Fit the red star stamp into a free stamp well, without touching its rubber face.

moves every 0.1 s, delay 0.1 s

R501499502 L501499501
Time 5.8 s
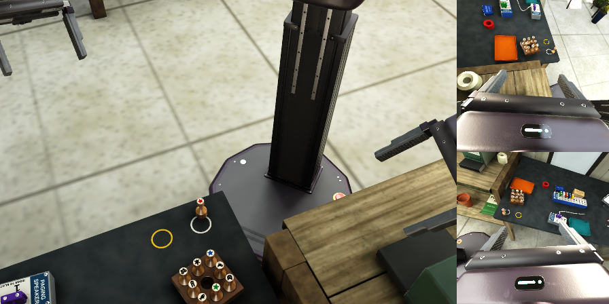C551 R428622390536563431423477440110e422598508 L558636337426568496486490598110e656599397

L497501503500499500500
R501500501 L492503506499498500500
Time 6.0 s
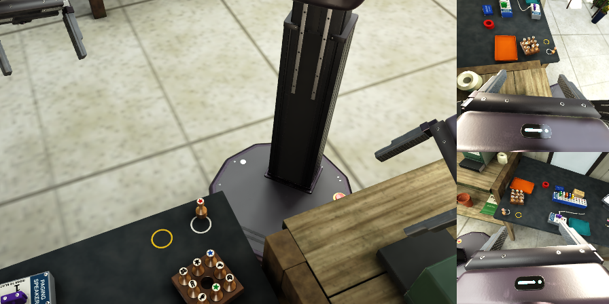C551 R428622390536563431423477440110e422598508 L557636337427568496485490598110e655599397

L484507511499497500500
L474512516499495500493
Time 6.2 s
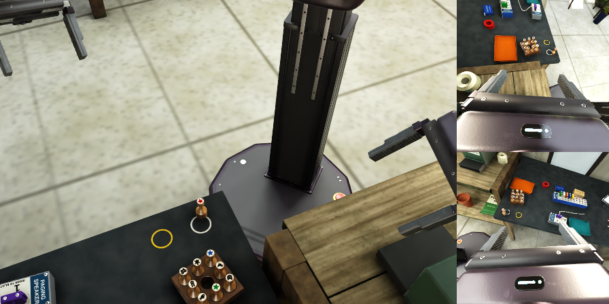C551 R428622390536563431423477440110e422598508 L555637339427568494483490598110e655600398

R500499502 L467515520498493500500
L462516522497492501487
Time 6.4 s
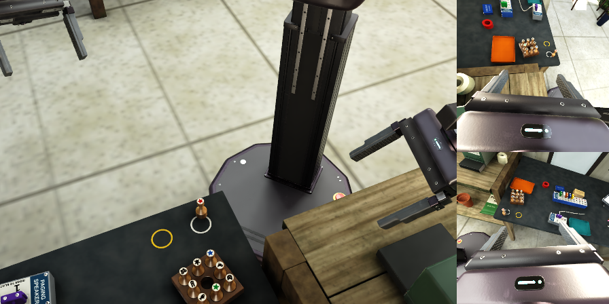C551 R428622390536563431423477440110e422598508 L546641343427568489478492597103e655602397

L461517522497492501500e489516491
L461517522498491500486e483530490
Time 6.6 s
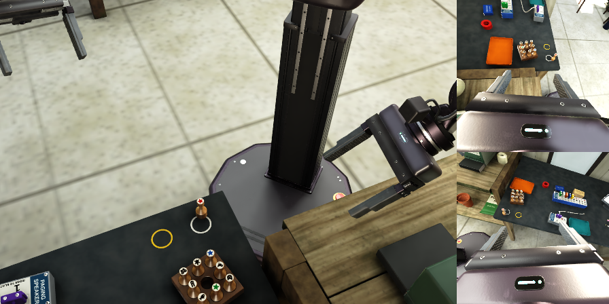C551 R428622390536563431423477440110e422598508 L538645348428567483472494596090e653605396

L461517522498491500500e475542492
L460517522498492501487
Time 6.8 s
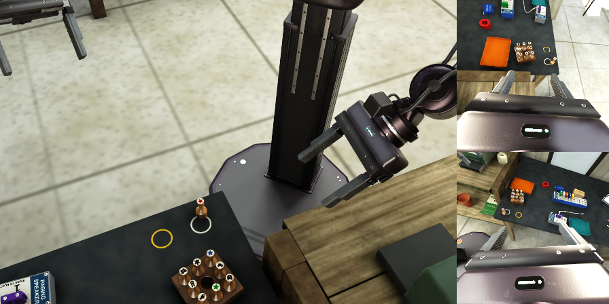C551 R428622390536563431423477440110e422598508 L529649353429567477465495594076e647614394

L460518523498492501500
L461519523497492500495
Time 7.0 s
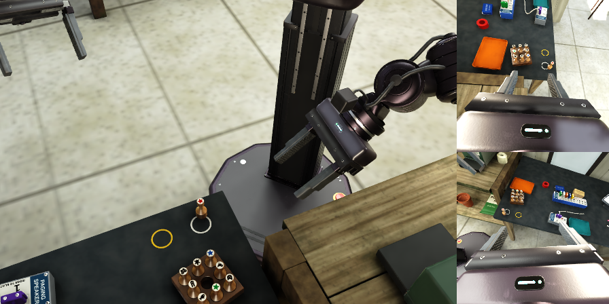C551 R428622390536563431423477440110e422598508 L520653357430566472460496591063e640624394

L461520521497492500500
L462521519498492500500
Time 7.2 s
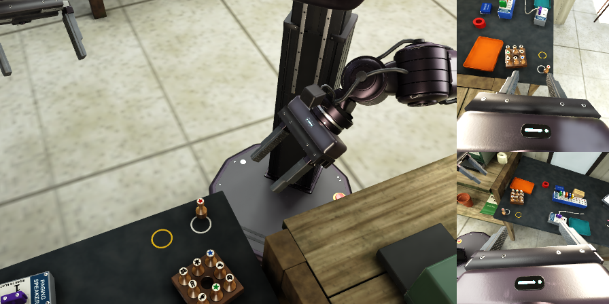C551 R428622390536563431423477440110e422598508 L511657362432566467454498589058e633632395

L463523517498492501500
L466525514498492501500
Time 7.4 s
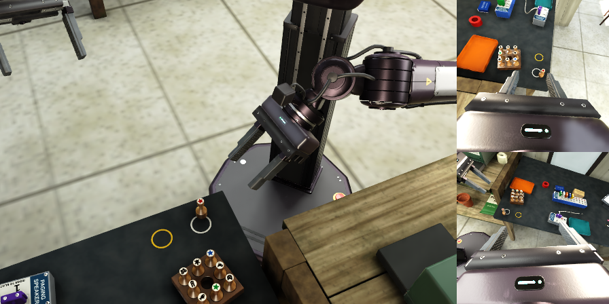C551 R428622390536563431423478440110e422598508 L502662366434565462449498586058e626639398

L472527510498494500500
L479525505
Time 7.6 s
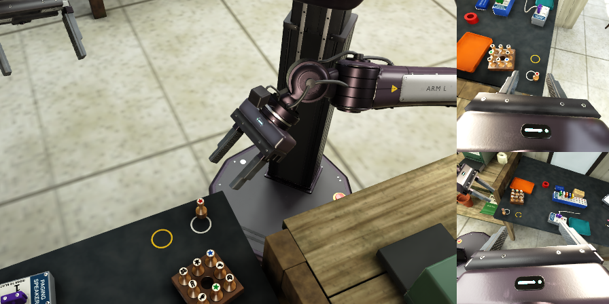C551 R428622390536563431423477440110e422598508 L496667368436565459446499584058e623641398

L487520500499499500500
L494514498
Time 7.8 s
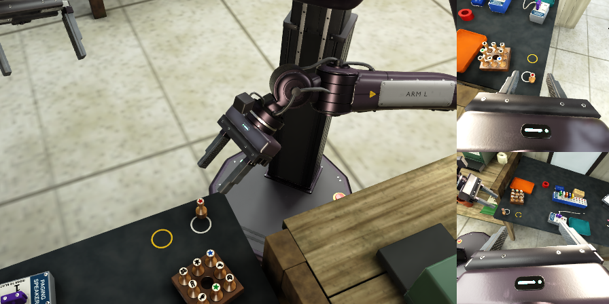C551 R428622390536563431423478440110e422598508 L491673369437565458444500583058e617642396

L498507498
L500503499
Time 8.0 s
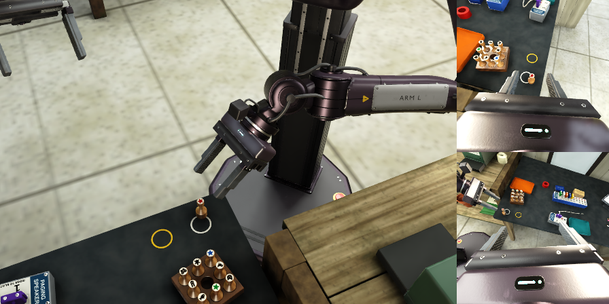C551 R428622390536563431423478440110e422598508 L490675369437565457444500583058e616643396

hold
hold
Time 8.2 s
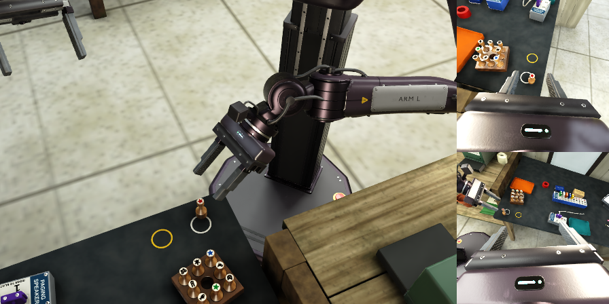C551 R428622390536563431423477440110e422598508 L490675368437565457444500583058e616643396

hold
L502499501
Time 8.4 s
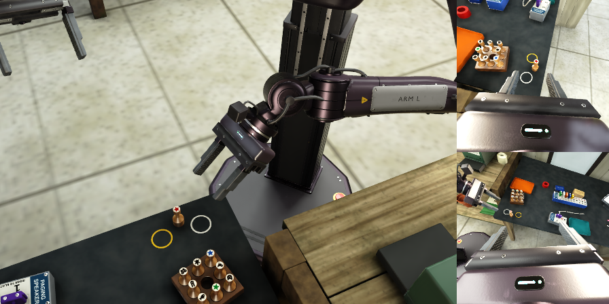C551 R428622390536563431423478440110e422598508 L490675368437565457444500583058e616643396

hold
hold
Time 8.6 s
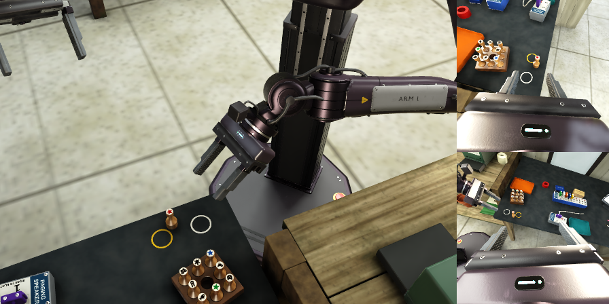C551 R428622390536563431423478440110e422598508 L490675368437565457444500583058e616643396

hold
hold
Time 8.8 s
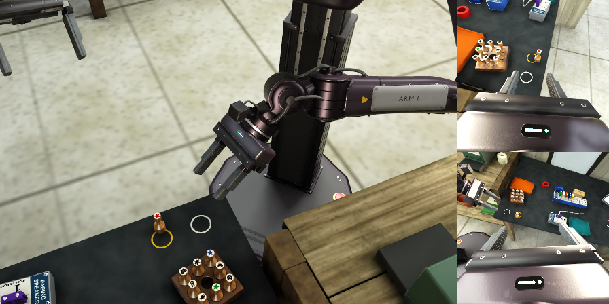C551 R428622390536563431423477440110e422598508 L490675368437565457444500583058e616643396

L495500497
L487500494
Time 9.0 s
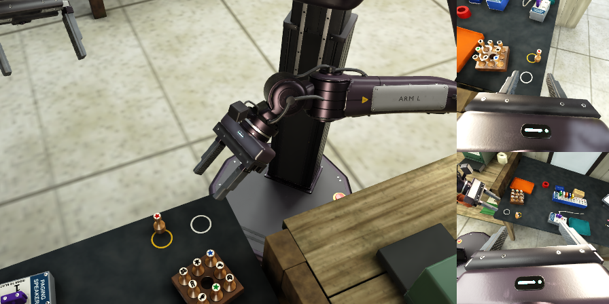C551 R428622390536563431423477440110e422598508 L489675368437565457444500583058e615643396

L476501489
L467502484500500500492
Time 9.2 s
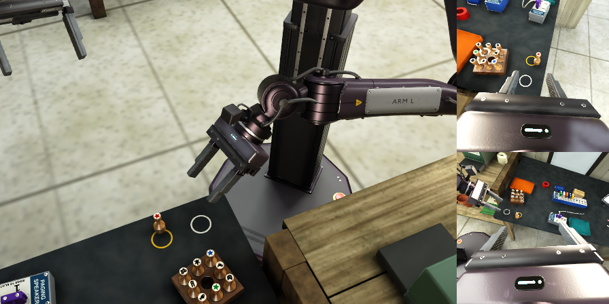C551 R428622390536563431423477440110e422598508 L486675366437565457444500583058e613644395

L464502483e460508497
L465503484500500501482e462505498
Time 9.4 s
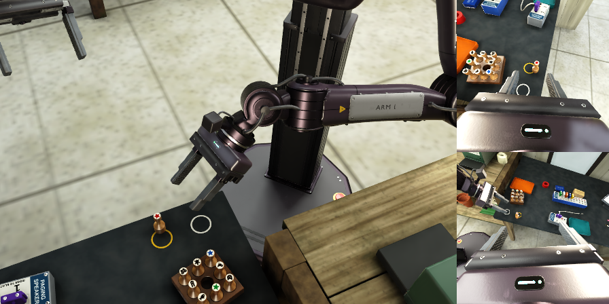C551 R428622390536563431423478440110e422598508 L476676361437565457444500583056e601646394

L472507487e469502497
L480511490500500500494e476500497
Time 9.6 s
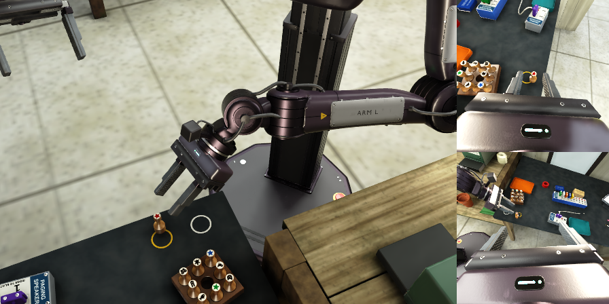C551 R428622390536563431423478440110e422598508 L470677359436564457444500583040e597647394

L490516495e485500499
L497518498e494500501
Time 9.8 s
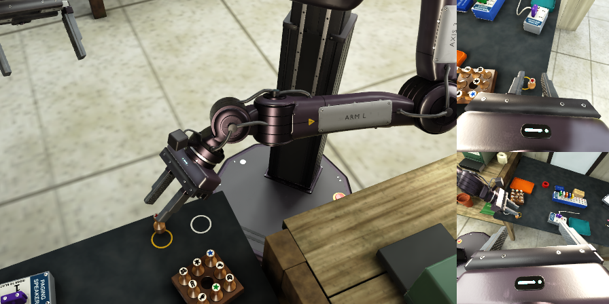C551 R428622390536563431423478440110e422598508 L466682357437565457444500583035e591647393

L501514500
L502509500
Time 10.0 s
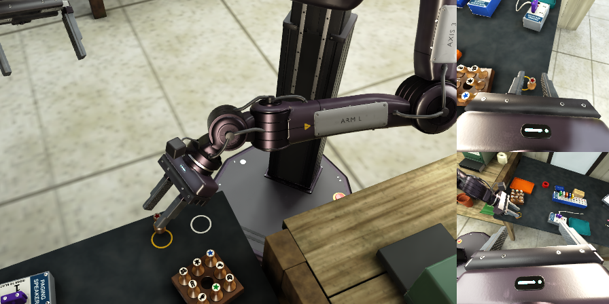C551 R428622390536563431423477440110e422598508 L465685357437565457444500583035e590647393

hold
hold
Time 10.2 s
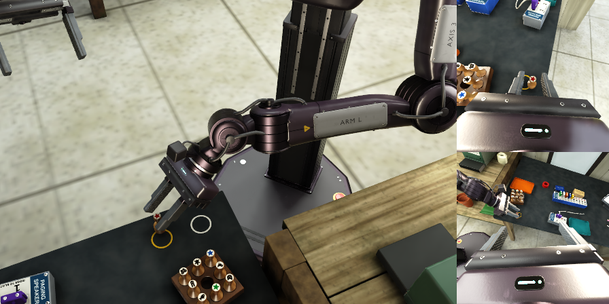C551 R428622390536563431423477440110e422598508 L466686357437565457444500583035e590647393

L501499501
hold
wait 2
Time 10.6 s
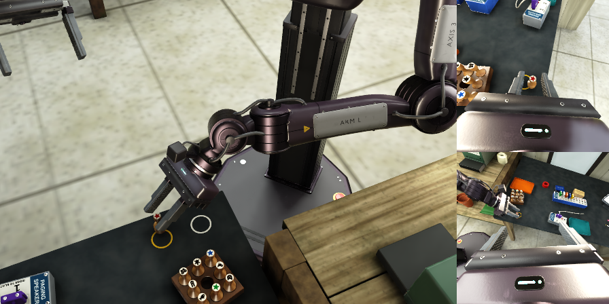C551 R428622390536563431423478440110e422598508 L465686357437565457444500583035e590647393

L502499501
L502498501
hold
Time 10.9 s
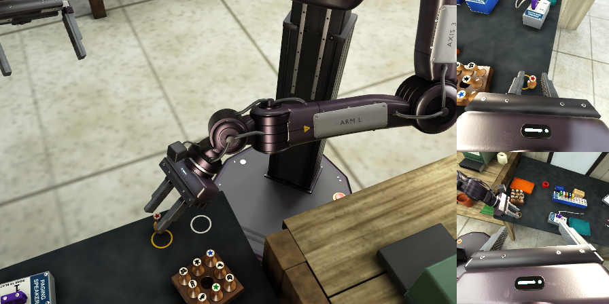C551 R428622390536563431423478440110e422598508 L466686357437565457444500583035e590647393

L502499500
hold
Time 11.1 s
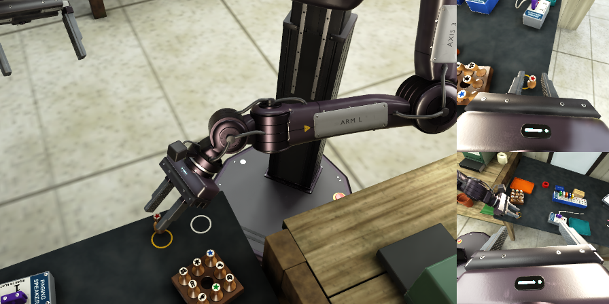C551 R428622390536563431423477440110e422598508 L466686357437565457444500583035e591647393

hold
L501499501500500500464
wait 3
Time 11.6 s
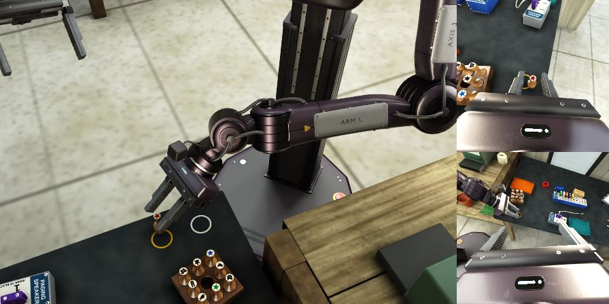C551 R428622390536563431423477440110e422598508 L466686357437565457444500583035e591647393

hold
hold
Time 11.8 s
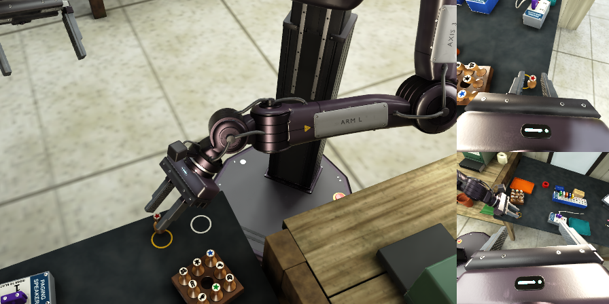C551 R428622390536563431423477440110e422598508 L466686357437565457444500583020e591647393

hold
hold
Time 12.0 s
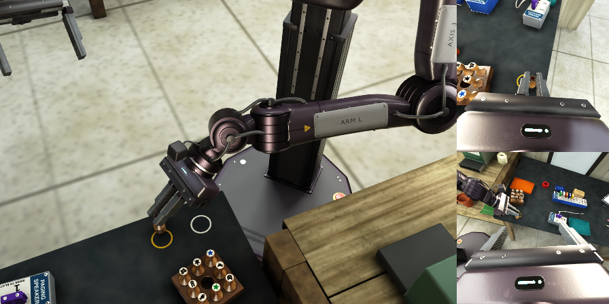C551 R428622390536563431423478440110e422598508 L466686357437565457444500583013e591647393

L501496500
L501488500
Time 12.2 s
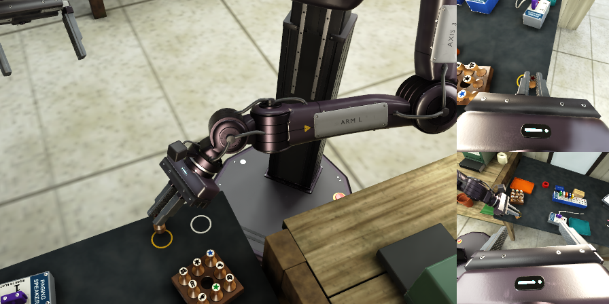C551 R428622390536563431423478440110e422598508 L466686357437565457444500583013e591647393

L504478498500499501500
L507467494
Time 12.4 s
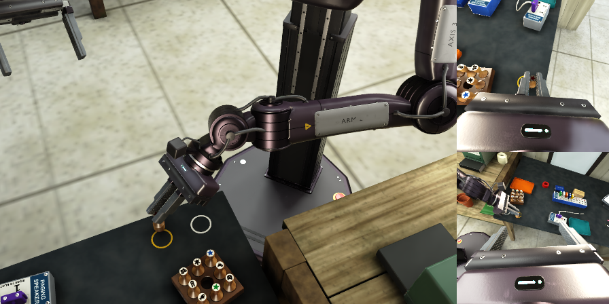C551 R428622390536563431423478440110e422598508 L466681356437564457444500583013e591646393

L512465487500499500500e503500500
L519469479e506501502
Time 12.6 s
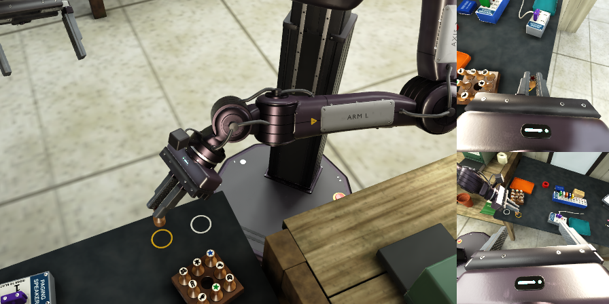C551 R428622390536563431423478440110e422598508 L467675355437564457443500582013e592646392

L526480470500499500500e510501502
L532489463500498500500e513499501
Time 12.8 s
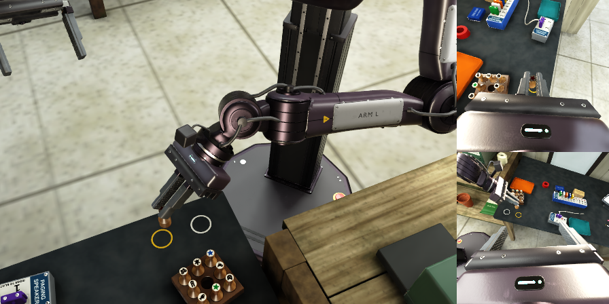C551 R428622390536563431423478440110e422598508 L474669347437564456442500582013e595646393

L534496461500498500500e514498500
L532500463e513497498
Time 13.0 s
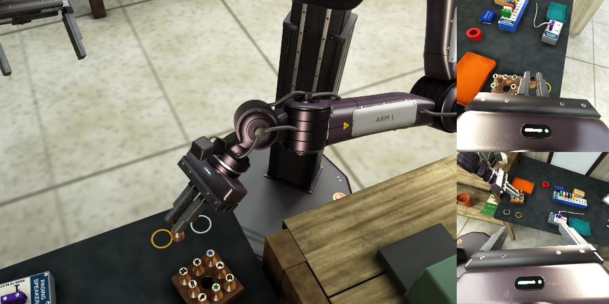C551 R428622390536563431423477440110e422598508 L479668341438564455441500581013e597646393

L526505470500499500500e510497497
L520511478e508497498
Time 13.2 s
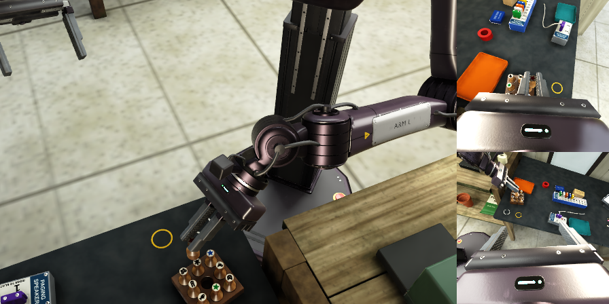C551 R428622390536563431423477440110e422598508 L486668333438564455441500581013e600646393

L513517487e506499499
L506521494
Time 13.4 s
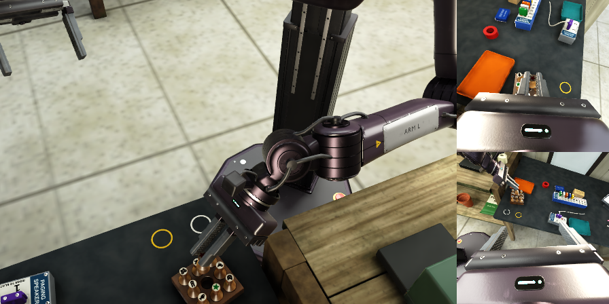C551 R428622390536563431423477440110e422598508 L490672328439565455441500580013e603645393

L502521499
L501515501
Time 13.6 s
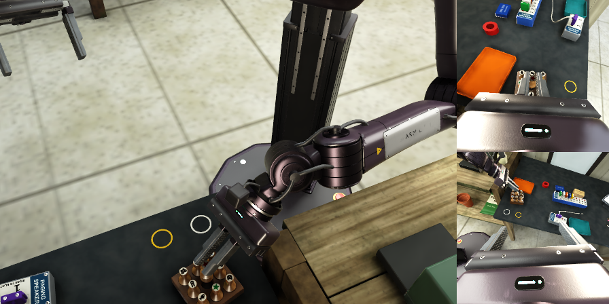C551 R428622390536563431423478440110e422598508 L490677328439565455441500580013e603645393

L502508501
hold
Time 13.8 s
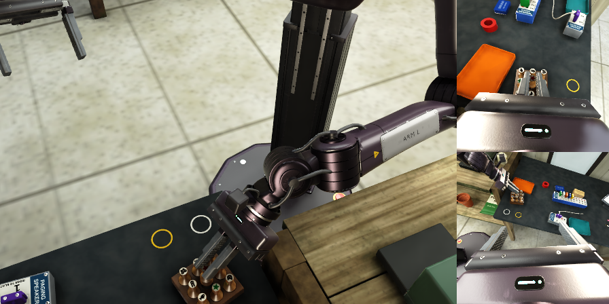C551 R428622390536563431423478440110e422598508 L490680328439565455440500580013e604645393

hold
hold
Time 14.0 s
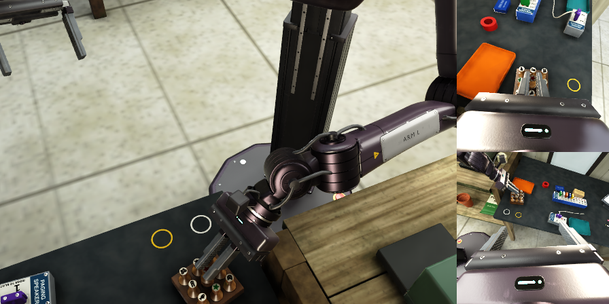C551 R428622390536563431423478440110e422598508 L490680328439565455440500580013e604645393

hold
L500500501
L500502501
L501503500
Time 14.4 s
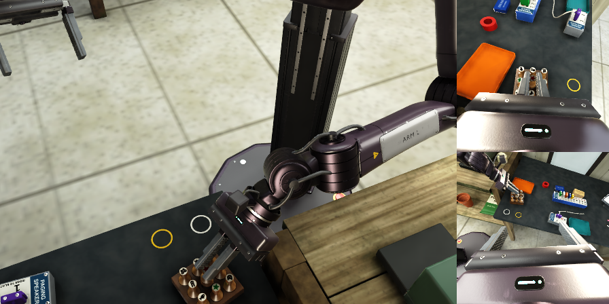C551 R428622390536563431423477440110e422598508 L490680328439565455441500580013e604645393

L501502500
L501502500
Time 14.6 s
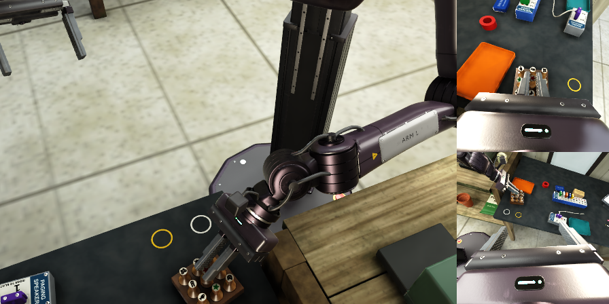C551 R428622390536563431423477440110e422598508 L490681328439565455441500580013e604645393

L502503501
L502504501
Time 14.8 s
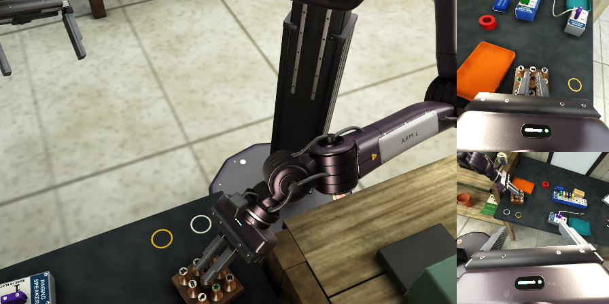C551 R428622390536563431423477440110e422598508 L490682328439565455441500580013e604645393

L502504500
L501505500
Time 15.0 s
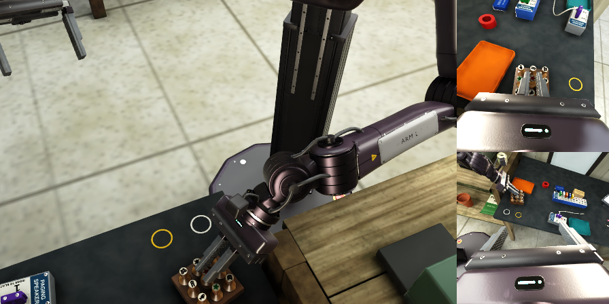C551 R428622390536563431423477440110e422598508 L490683328439565455440500580013e604645393

L501505501
L501504501
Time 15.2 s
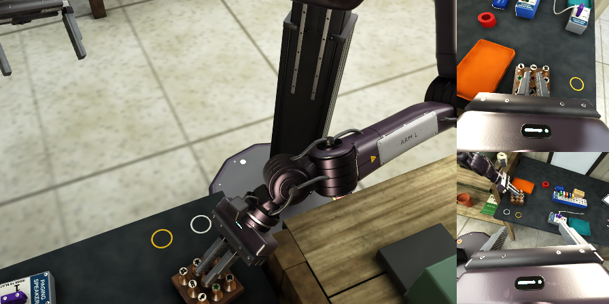C551 R428622390536563431423477440110e422598508 L490684328439565455440500580013e604645393

L501503501
L501502501
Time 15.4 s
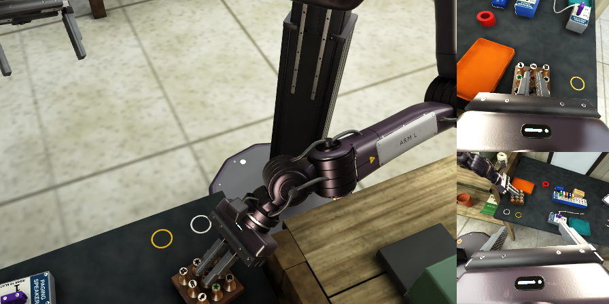C551 R428622390536563431423477440110e422598508 L490685328439565454440500580013e604645394

hold
hold
L501502500500500500510
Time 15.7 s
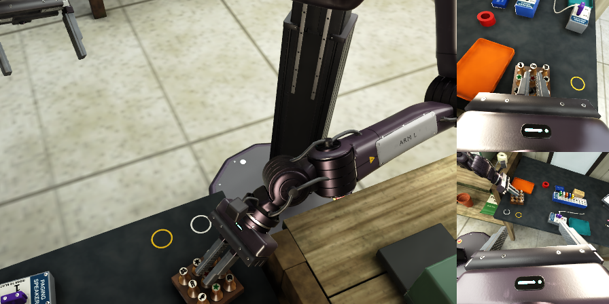C551 R428622390536563431423477440110e422598508 L490685328439564454440500580013e604645394

L501502500500500500505
hold
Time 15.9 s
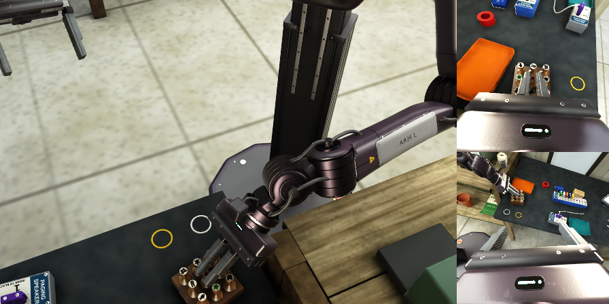C551 R428622390536563431423477440110e422598508 L490685328439564454440500580013e604645394

hold
L501498500
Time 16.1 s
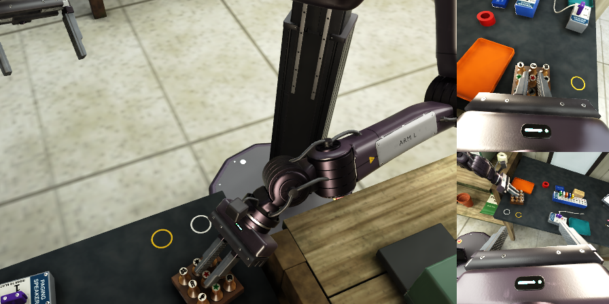C551 R428622390536563431423477440110e422598508 L490686328439564454440500580023e604645394

L502493501
L503488502
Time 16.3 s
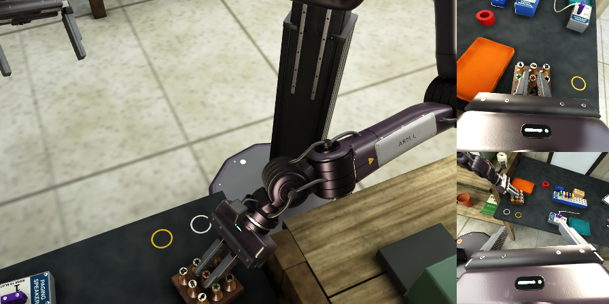C551 R428622390536563431423478440110e422598508 L489685328439564454440500580018e604645393

L505480504e501500501
L508472505500500500540e503500502
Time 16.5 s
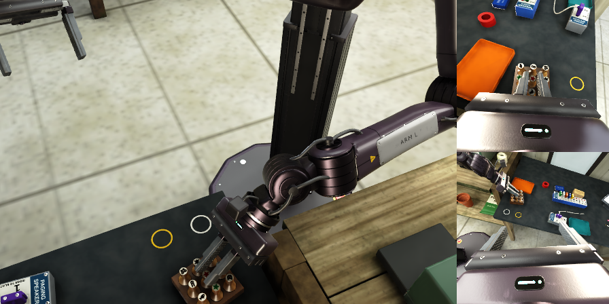C551 R428622390536563431423477440110e422598508 L490683328439564454440500580018e604645393

L514468510500500500540
L520466515500500500540
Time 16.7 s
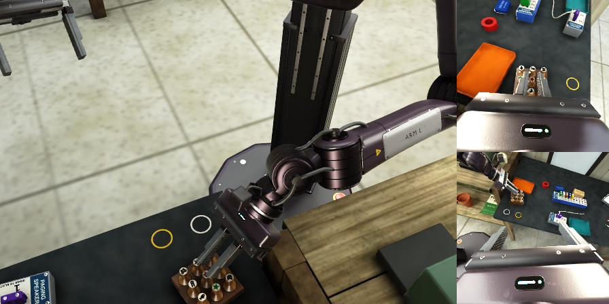C551 R428622390536563431423477440110e422598508 L491677329439564454440500580018e605645394

L522470516500500500540
L519476514500500500540
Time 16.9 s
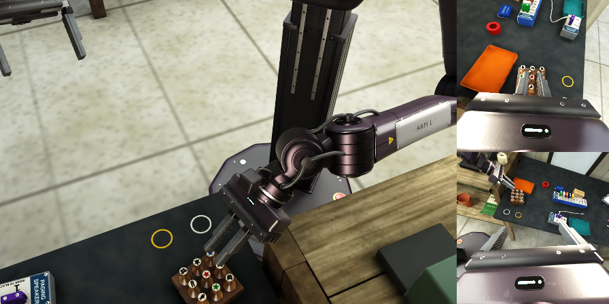C551 R428622390536563431423478440110e422598508 L497668333439564454440500580018e611644396

L514484510500500500540
L509490506501500500531
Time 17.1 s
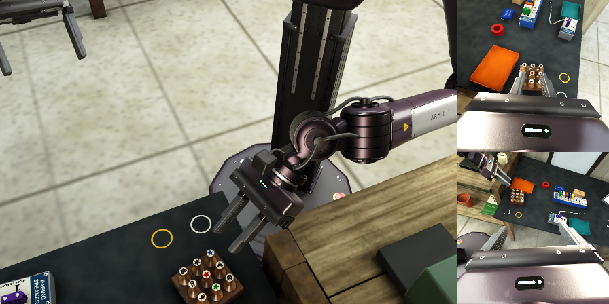C551 R428622390536563431423477440110e422598508 L500663336439564454440501580046e614644396

L505495503
hold
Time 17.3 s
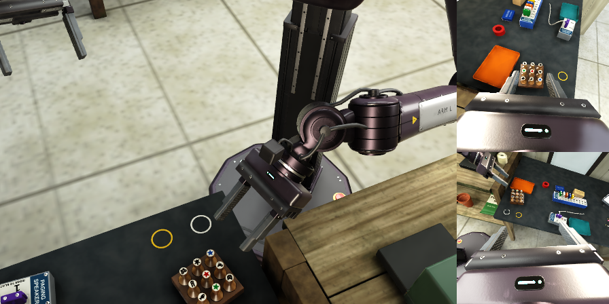C551 R428622390536563431423478440110e422598508 L502662336439565454440500580063e614644397

hold
hold
